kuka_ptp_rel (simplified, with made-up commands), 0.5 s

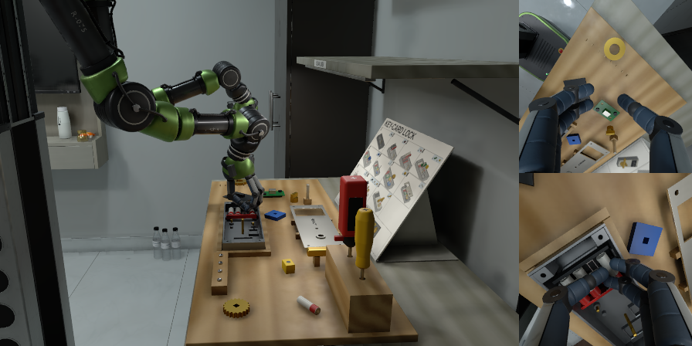R joints -36 20 64 24 -95 61, 468 87 46, 23 -7 -97, 88 -42 24, 0, tips 0 -5 142, 12 14 145, -12 3 142. L joints 16 -4 113 -13 -71 -161, 470 357 167, -1 0 -100, 82 57 -1, 31, tips 0 25 146, 12 -23 147, -12 -23 147. Torso joints 802. Base. Camera 438 -1057 465, 5 96 -27, 100 -6 0

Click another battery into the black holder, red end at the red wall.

R: GRIP(0.1)
L: GRIP(31.1)
